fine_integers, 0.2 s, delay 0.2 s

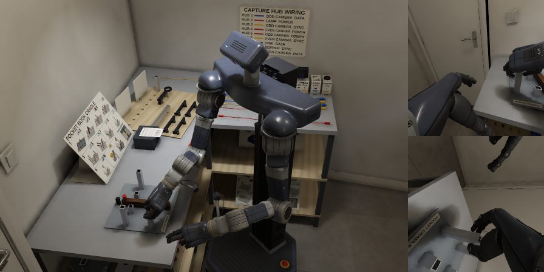R 542 -18 106, 46 -49 -73, 71 71 -3, 26, tips 15 25 124, 23 67 125, 6 66 125, -10 43 57, -22 41 52. L 502 175 118, 15 -58 -80, -95 15 -28, 96, tips 15 12 123, 23 -106 124, 6 -106 125, -10 -40 66, -21 -39 60. Base. Camera 925 1011 1260, -44 -67 -60, -82 57 -5
54236,-1836,10599,9170,22559,-3978,2598,1452,2550,12419,2338,6651,12529,648,6645,12504,-980,4250,5666,-2175,4148,5153,50165,17523,11773,17098,-21742,8358,9600,1509,1228,12299,2321,-10560,12427,597,-10620,12530,-971,-4036,6633,-2096,-3876,5998,0,0,0

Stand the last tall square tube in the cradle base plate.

54246,-1835,10857,9167,22555,-3969,3100,1461,2338,12415,2334,6944,12528,640,6939,12498,-975,4138,6386,-2170,4034,5625,50142,17517,11779,17103,-21747,8344,9600,1504,1200,12308,2260,-10567,12423,551,-10621,12530,-976,-4058,6622,-2140,-3897,6059,9,3,3
